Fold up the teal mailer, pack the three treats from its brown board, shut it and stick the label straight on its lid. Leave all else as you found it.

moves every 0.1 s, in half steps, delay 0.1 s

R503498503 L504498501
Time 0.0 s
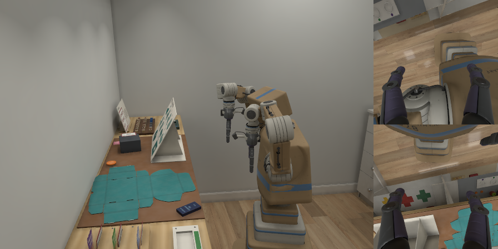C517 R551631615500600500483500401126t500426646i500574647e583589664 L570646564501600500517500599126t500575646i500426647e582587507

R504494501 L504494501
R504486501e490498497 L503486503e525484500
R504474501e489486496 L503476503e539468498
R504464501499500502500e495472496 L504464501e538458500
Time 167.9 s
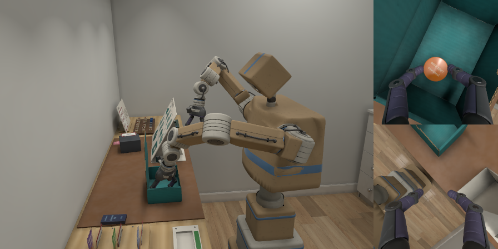C517 R507626602484597479423501564050t500466646i500533647e541550667 L469666539478592533583500556048t500532646i500468647e524578482

L504460500t500509500i500490500
L502434498t500509500
L502422498t500505500i500495500
L505424492500498500500
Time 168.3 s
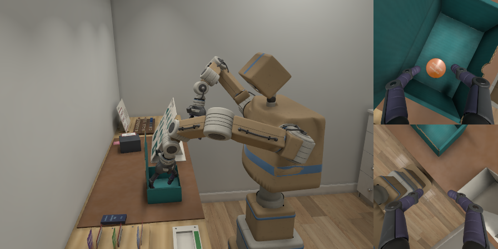C517 R507626602484597480423501564050t500466646i500533647e541550667 L470654539478592533583500556066t500541646i500459647e527571482

L515438467500490502500
L524456436499482506500e532462443
L522466414501476508500e537468427
L513474405503474508500
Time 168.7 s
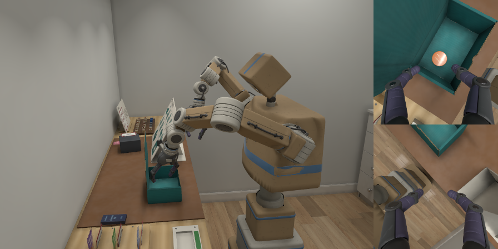C517 R507626602484597479423501564050t500466646i500533647e541550667 L473644527470591530576503565066t500541646i500459647e534562470

L499480401503472508500
L485490402503472508500
L469500407503472508500
L454508415503472510500
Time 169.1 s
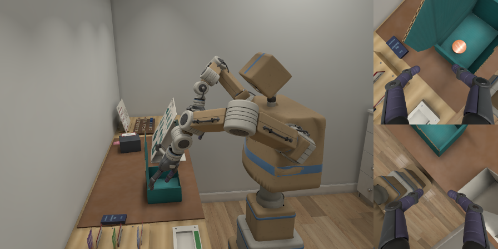C517 R507626602484597479423501564050t500466646i500533647e541550667 L470641509460588526562505578066t500541646i500459647e539562459

L441518428505472513500
L429524441507470513500
L422530456507468515500
L416534472506468517500
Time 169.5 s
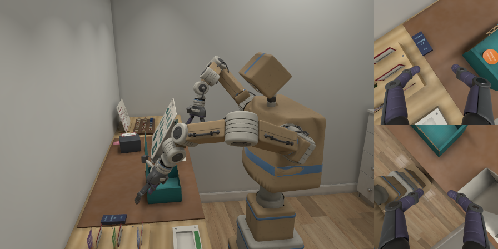C517 R507626602484597480423501564050t500466646i500533647e541550667 L455646494448583520543506590066t500541646i500459647e539568453

L414536492510468517500
L417534508512468517500
L432528520510472517500
L450522523509478515500
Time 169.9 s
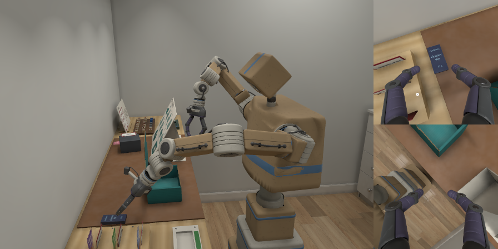C517 R507626602484597480423501564050t500466646i500533647e541550667 L437654492436576512521502598066t500541646i500459647e530579460

L472512517505488511500
L493502507502496504500
hold
L504496502
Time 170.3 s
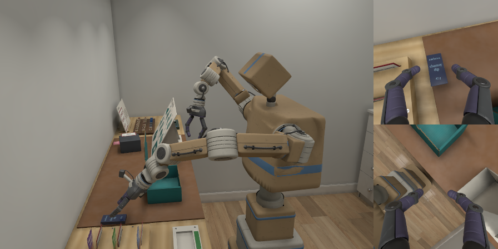C517 R507626602484597480423501564050t500466646i500533647e541550667 L431656495431572509513500599066t500541646i500459647e527585465

hold
hold
L502496502
hold
L504496502
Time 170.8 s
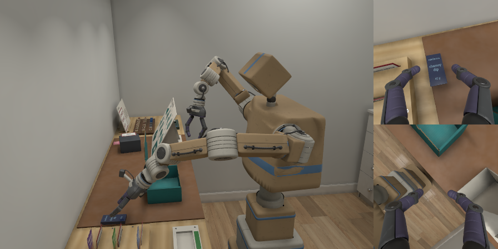C517 R507626602484597480423501564050t500466646i500533647e541550667 L431656495431572509513500599066t500541646i500459647e527585466

hold
hold
hold
L496520502t500497500i500504500
